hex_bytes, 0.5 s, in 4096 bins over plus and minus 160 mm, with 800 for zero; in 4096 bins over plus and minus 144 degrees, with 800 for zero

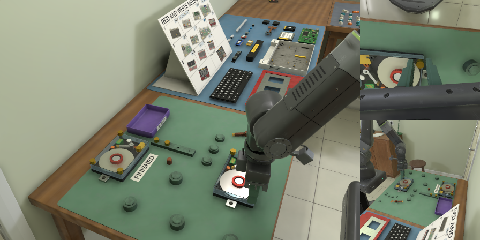R 159 572 490, 0 100 0, -25 0 -97, 21. Base. Camera 616, -1 59 81, 100 2 0

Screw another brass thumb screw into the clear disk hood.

8048028077FE8016EEFEF800800800
